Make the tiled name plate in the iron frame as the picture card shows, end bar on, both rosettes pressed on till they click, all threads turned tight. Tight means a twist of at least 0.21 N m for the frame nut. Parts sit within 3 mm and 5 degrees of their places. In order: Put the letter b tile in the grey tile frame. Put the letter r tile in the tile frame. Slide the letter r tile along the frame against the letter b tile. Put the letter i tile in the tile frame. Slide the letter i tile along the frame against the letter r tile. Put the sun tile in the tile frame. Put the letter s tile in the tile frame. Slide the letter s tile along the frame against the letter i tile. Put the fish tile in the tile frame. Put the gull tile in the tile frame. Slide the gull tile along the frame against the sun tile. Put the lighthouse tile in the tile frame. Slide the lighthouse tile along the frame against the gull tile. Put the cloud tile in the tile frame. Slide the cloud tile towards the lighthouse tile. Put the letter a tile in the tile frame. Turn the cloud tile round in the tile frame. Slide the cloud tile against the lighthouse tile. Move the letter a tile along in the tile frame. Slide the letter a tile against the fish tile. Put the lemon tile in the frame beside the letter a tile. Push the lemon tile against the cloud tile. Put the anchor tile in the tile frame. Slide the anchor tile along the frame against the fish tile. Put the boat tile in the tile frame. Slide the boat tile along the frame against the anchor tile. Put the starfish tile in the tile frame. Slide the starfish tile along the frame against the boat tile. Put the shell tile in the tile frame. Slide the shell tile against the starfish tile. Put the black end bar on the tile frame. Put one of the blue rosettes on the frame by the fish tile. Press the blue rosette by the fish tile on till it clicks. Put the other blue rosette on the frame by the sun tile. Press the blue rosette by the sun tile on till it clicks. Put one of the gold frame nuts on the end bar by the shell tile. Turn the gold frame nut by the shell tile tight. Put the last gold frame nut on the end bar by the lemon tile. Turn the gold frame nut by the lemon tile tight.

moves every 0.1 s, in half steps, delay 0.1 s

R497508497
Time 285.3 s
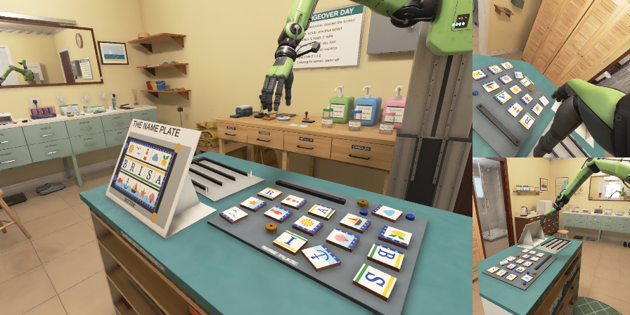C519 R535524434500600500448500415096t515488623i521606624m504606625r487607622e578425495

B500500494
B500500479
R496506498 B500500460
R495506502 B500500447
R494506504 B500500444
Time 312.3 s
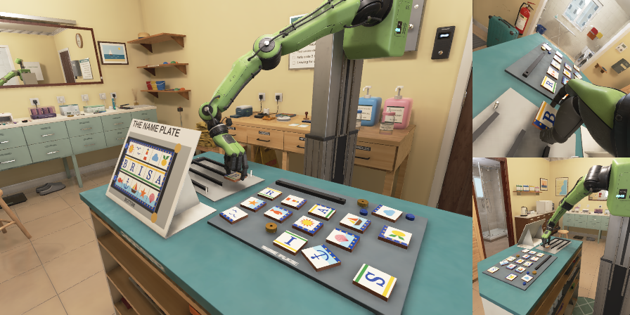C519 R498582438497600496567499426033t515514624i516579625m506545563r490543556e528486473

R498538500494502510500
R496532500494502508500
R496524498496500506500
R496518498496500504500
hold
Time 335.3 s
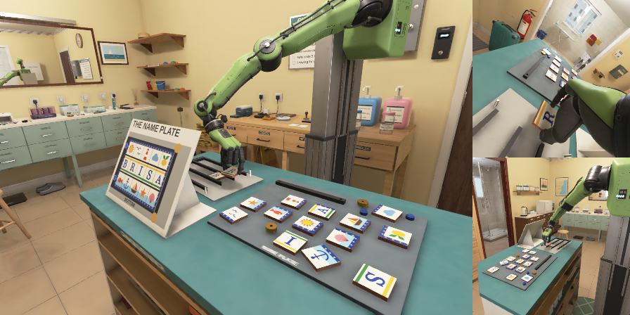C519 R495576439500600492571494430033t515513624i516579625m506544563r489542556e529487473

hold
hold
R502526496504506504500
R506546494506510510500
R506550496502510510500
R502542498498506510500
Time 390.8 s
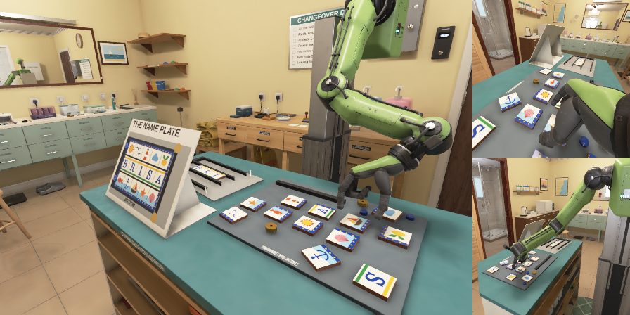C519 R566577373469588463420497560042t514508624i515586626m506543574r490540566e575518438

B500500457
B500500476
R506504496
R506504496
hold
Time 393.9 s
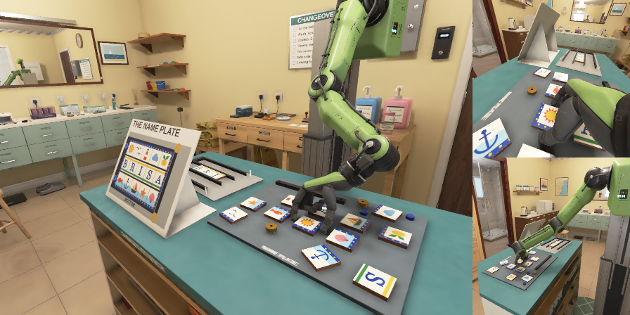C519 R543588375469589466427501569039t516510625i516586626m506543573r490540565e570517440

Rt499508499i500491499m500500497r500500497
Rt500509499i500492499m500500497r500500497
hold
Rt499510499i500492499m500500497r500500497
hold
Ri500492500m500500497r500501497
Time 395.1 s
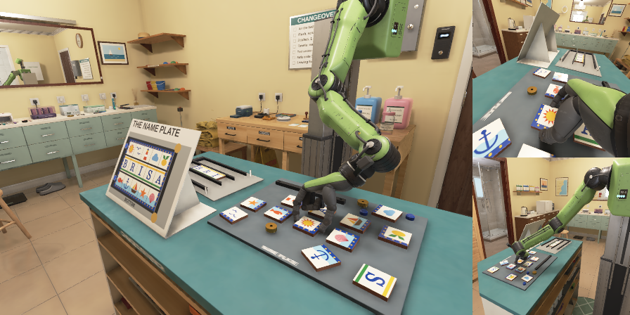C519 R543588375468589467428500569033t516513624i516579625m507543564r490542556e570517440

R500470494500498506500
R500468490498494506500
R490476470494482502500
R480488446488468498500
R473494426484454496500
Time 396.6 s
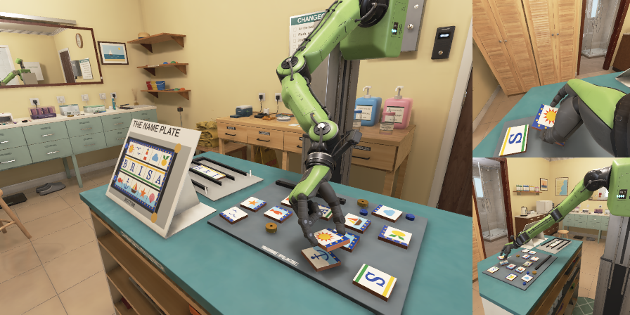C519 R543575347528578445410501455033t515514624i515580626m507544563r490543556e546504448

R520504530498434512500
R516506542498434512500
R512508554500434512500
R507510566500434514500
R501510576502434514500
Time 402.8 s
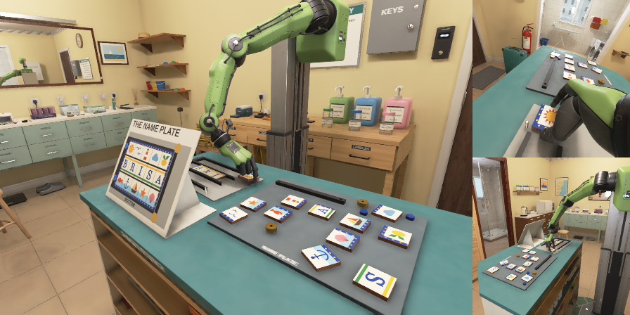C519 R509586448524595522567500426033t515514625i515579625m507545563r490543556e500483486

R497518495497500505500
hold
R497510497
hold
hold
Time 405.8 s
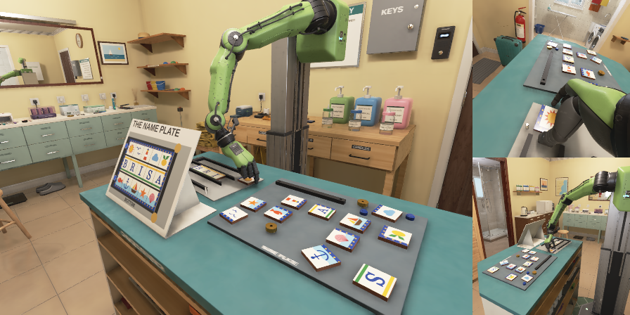C519 R509587449519594530559513420042t515508625i515586625m506544574r490540566e499478483

R484510515505510497500
R485510513
R487508509502502499500
R491508504
hold
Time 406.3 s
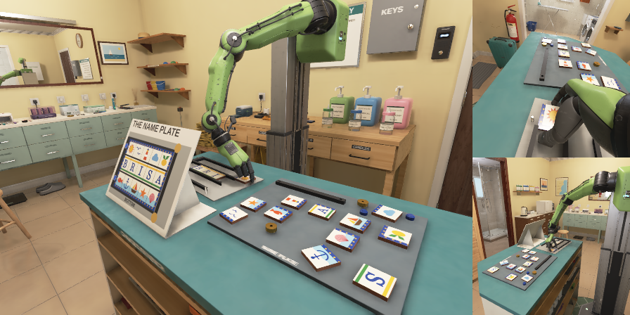C519 R506587452523592533553516417042t515508625i515586625m506544574r490540566e499479485

hold
R499510498
hold
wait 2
R487510511500502498500
R475510525501504496500
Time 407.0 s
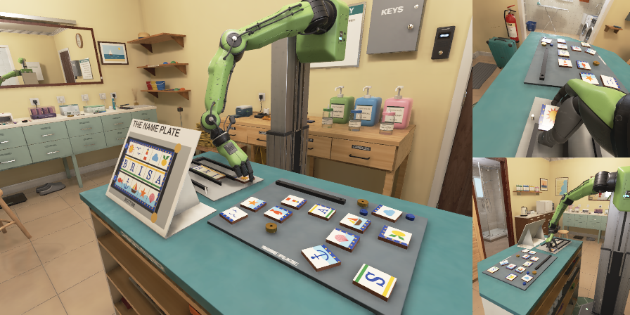C519 R506587453524591533553516417042t515508625i515586625m506544574r490540566e499479486

R459510542501506496500
R451510552501506496500
R445508559500506498500
R447508557
R459506544
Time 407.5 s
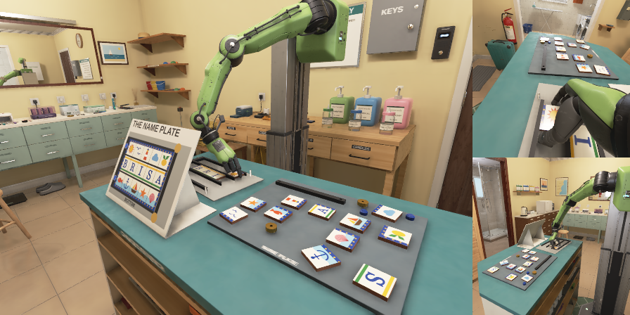C519 R495587465528591532549515414042t515508625i515586625m506544574r490540566e498482493

R473500526500500498500
R485482511502498490500
R491464502503496480500
R492454498503496478500
R493458496505496481500
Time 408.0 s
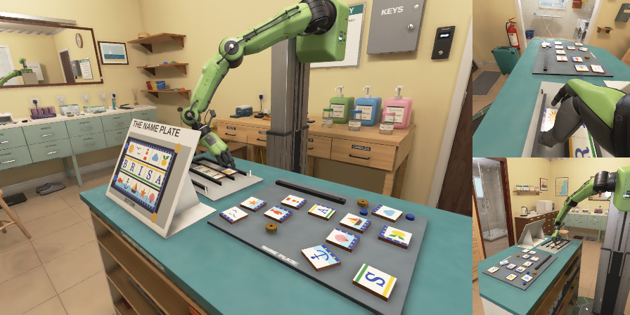C519 R490581470535588533551511415042t515508625i515586625m506544574r490540566e497483496

R496474499503498486500
R498494500
R498504500500500498500
hold
hold
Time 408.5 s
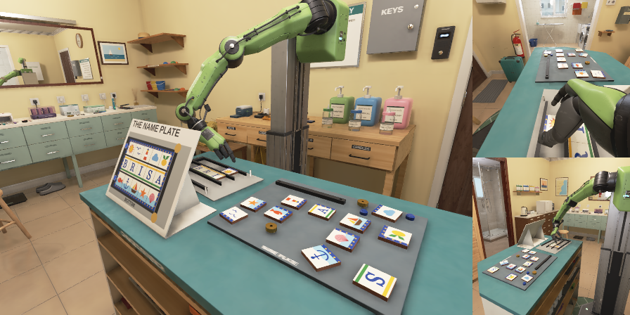C519 R490575470541584535553509416042t515508625i515586625m506544574r490540566e498483495

R496508499
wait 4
B504500500
B512500500
B521500500
B530500500
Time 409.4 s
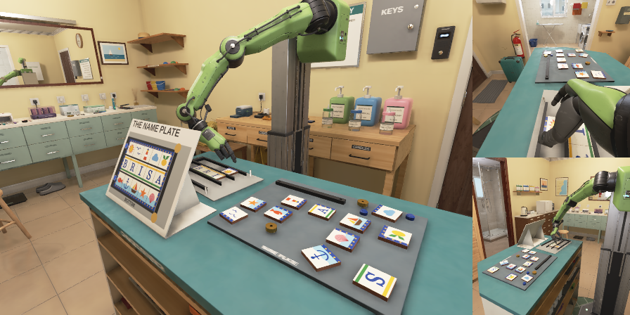C519 R492575469542584535553509416042t515508625i515586625m506544574r490540566e499483494

B538500500
B546500500
B553500501
B560500501
B564500501
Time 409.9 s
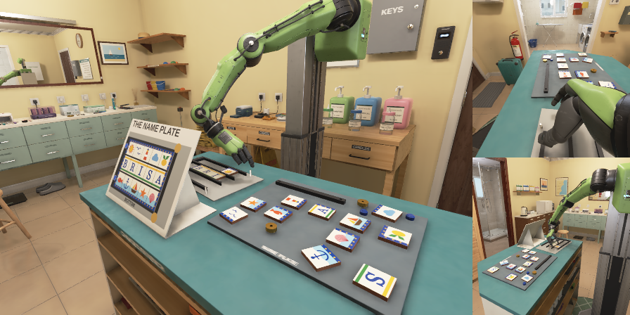C519 R509575454541584535553509416042t515508625i515586625m506544574r490540566e514483480

B568500500
B571500500
B574500500
B575500500
B574500500
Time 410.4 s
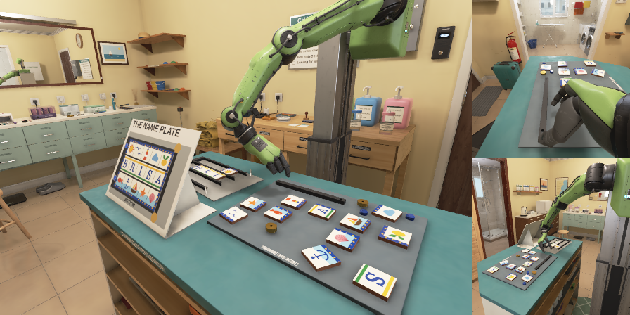C519 R536575429541584535553509416042t515508625i515586625m506544574r490540566e541483456

B573500501
B570500501
B567500501
B562500500
B557500500
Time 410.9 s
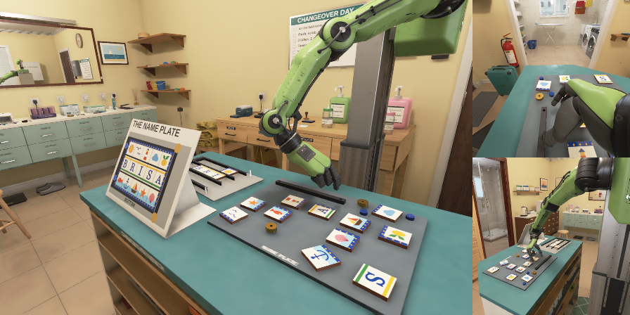C519 R564575404541584535553509416042t515508625i515586625m506544574r490540566e568483431

B550500500
B543500500
B536500500
B527500500
B518500500
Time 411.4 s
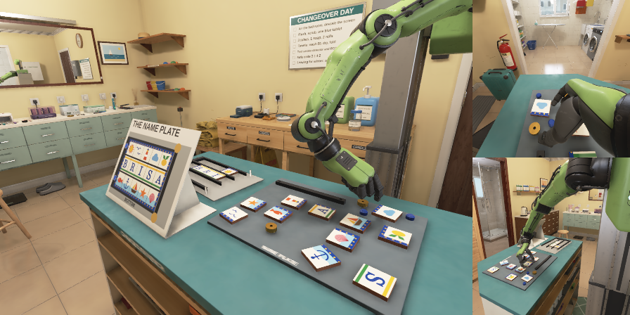C519 R581575389541584535553509416042t515508625i515586625m506544574r490540566e587483415

B509500500
hold
hold
hold
hold
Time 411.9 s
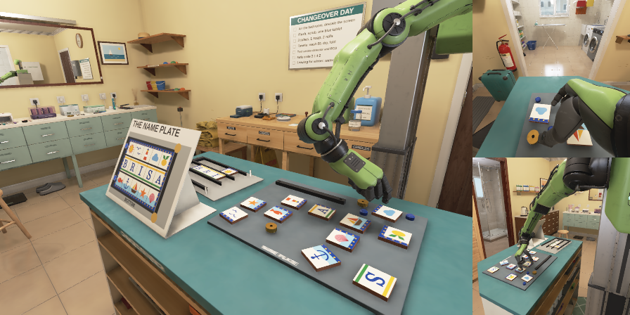C519 R583575387541584535553509416042t515508625i515586625m506544574r490540566e590483411

hold
R491512487505506505500
R482516473510514511500
R462516443514528520500
R447516413518542529500
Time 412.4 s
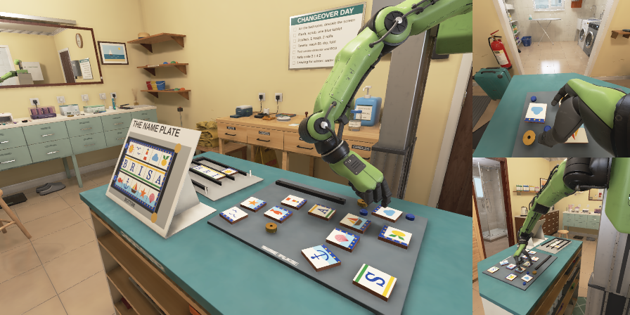C519 R581576383539584536547515413042t515508625i515586625m506544574r490540566e590483410

R441510389517552533500
R441502379512556534500
R443502387507560531500
R447504405502564525500
R450510426497566520500
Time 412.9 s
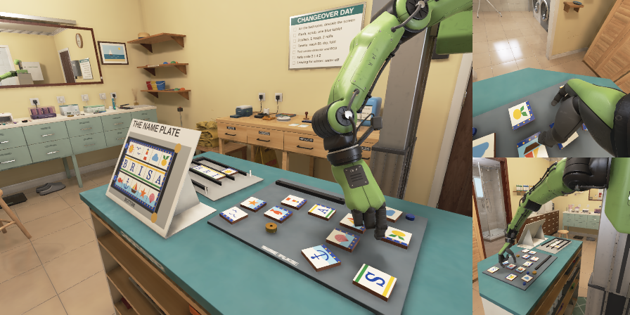C519 R567576356532590529495532406042t515508625i515586625m506544574r490540566e592478399

R452514443494566517500
R455516456490564514500
R460514463489560512500
R467510474490546508500
R476506482492530506500
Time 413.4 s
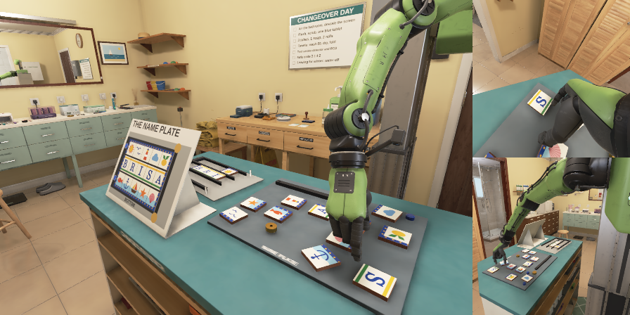C519 R557577343531595506442524422042t515508625i515586625m506544574r490540566e593477396

R486506488495514503500
R493506494
hold
hold
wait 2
R503512488499502506500
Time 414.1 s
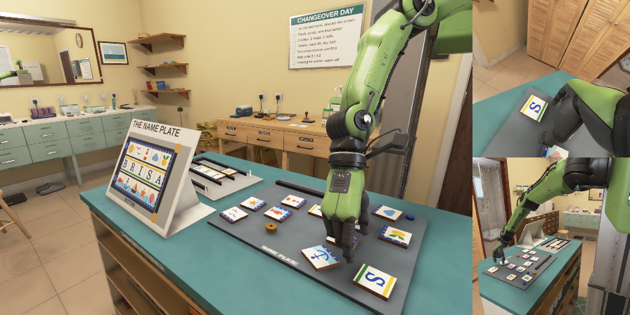C519 R555577342530596500435520427042t515508625i515586625m506544574r490540566e593477396

R508520477495504511500
R512524458489504520500
R516526444486504525500
R517526455487504521500
R516528475490504514500
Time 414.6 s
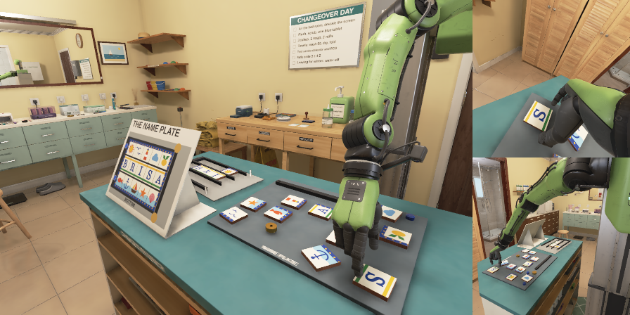C519 R557581335517598493431507428042t515508625i515586625m506544574r490540566e594479395

R506530491495502505500
R501532496495500497500
R497528497495500495500
R499522498
R499514498499500498500
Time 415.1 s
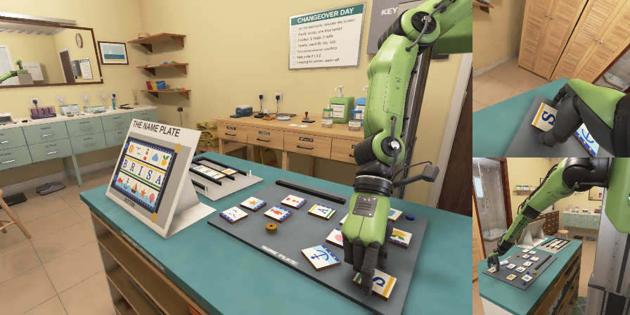C519 R559587332513598487430500429042t515508625i515586625m506544574r490540566e597488397

hold
hold
hold
Rt499502500i500496500
Rt499510500i500488500
hold
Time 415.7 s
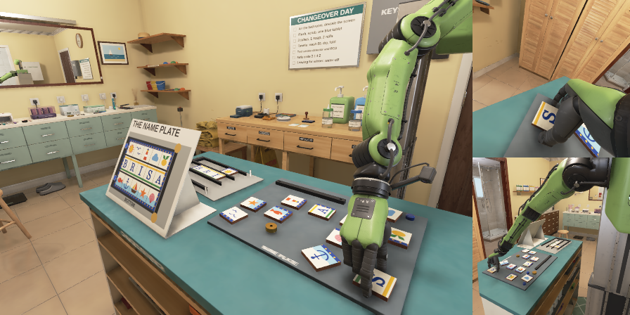C519 R559588332515598486430500429041t516509625i515585625m506544574r490540566e598489397

Ri501495500
Rt500499500
Rt500503499i501494499m500500499r500500499
Rt500507499i501490499m500500497r500500497
hold
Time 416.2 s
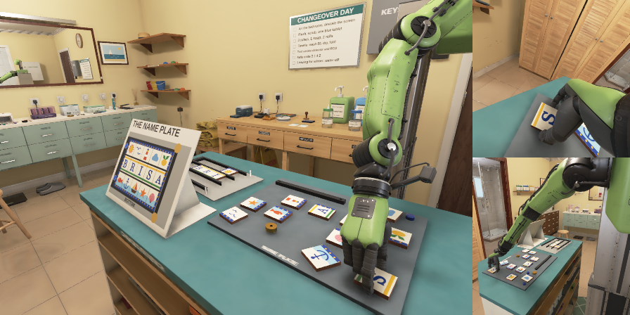C519 R559588332515598486430500429035t515511625i515579626m506544574r490540566e598489397

Rt500510499m500500497r500500497
Ri500491499m500500497r500500497
Rm500500497
R499506496m500500497r500500497
R497496495
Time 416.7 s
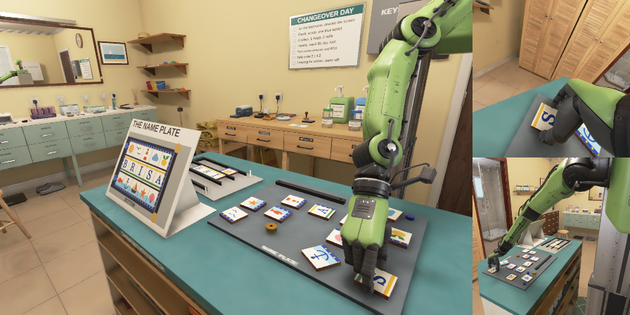C519 R559588332514598486430500429034t515511624i515577625m507544569r490541561e598490397

R496482493504502501500t501510500i501491499m500500497r500501497
R498468493506500501500
R503466497508498500500m500500497r500501498
R510476492511484498500
R520488484512470501500m500501498r500501498
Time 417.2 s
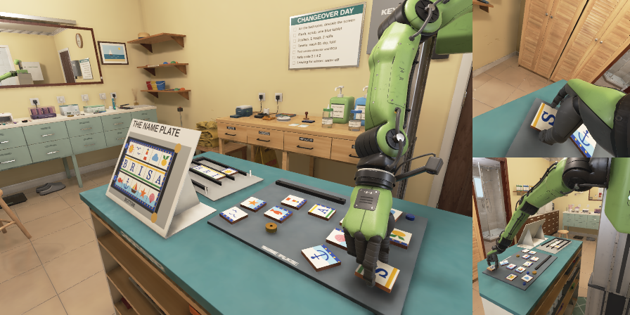C519 R559582331514599490430502429034t515511625i515577625m507544565r490542557e595480394

R527494482512454501500
R535496484515442499500
R540498495513436497500
R544500507512434495500
R543502517510434494500
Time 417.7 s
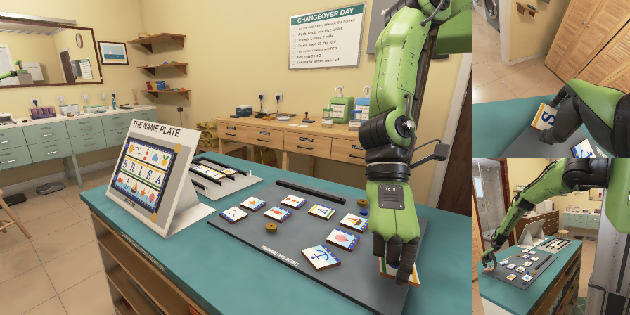C519 R567579330515599507465512407034t515512625i515577625m507545563r490542556e596477390

R543502527506436491500
R542506537503436488500
R542508549501436486500
R540510563498436483500
R538510573494436482500
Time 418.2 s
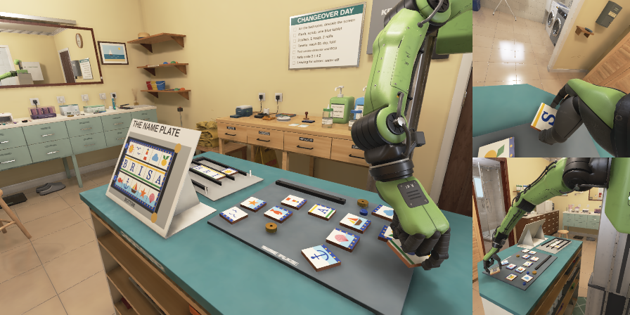C519 R579578338514597520523517404034t515512625i515577625m507545563r490542556e595478391

R531504567488440483500
R524496553487446485500
R516494535489460487500
R510496519492474492500
R502500507
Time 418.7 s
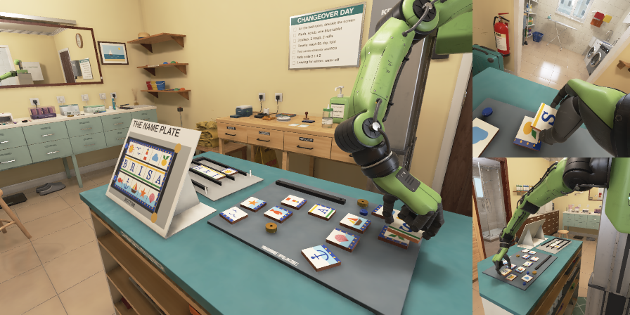C519 R587577354517597519567503426034t515512625i515577625m507545563r490542556e594481396

R498502500499496498500
hold
hold
R497506497502500500500
hold
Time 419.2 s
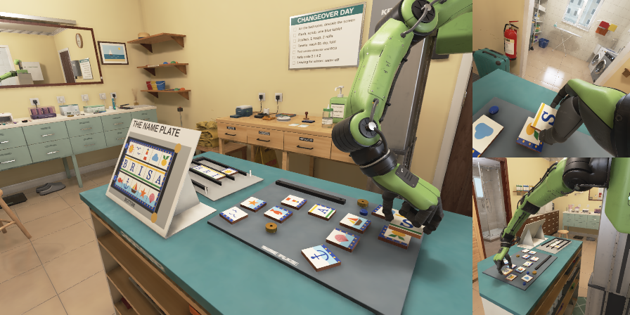C519 R587576355518597518571500430034t515512625i515577625m507545563r490542556e594481396

hold
hold
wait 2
B496500500
B488500500
R496508499 B479500500
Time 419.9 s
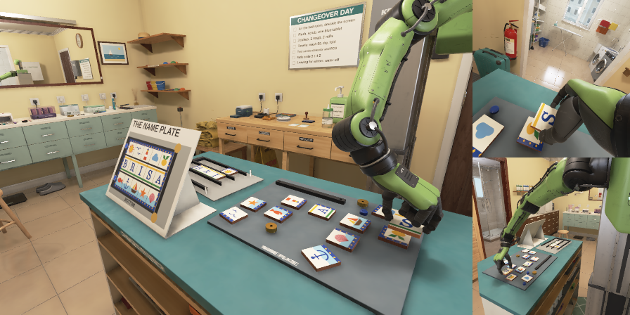C519 R587576355517597519571501430034t515512625i515577625m507545563r490542556e594481396

B470500500
B462500500
B454500501
B448500501
B441500501
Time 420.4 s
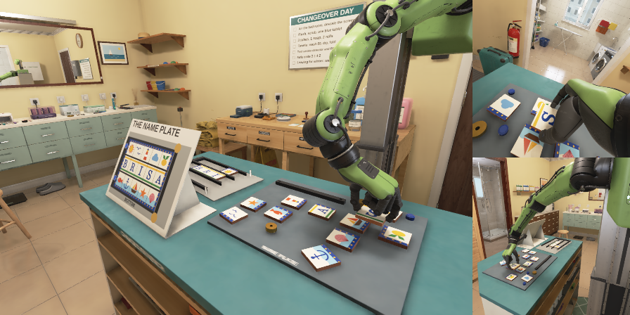C519 R573576368518597519571501430034t515512625i515577625m507545563r490542556e582481407

B436500500
B432500500
B429500501
B427500501
B426500501
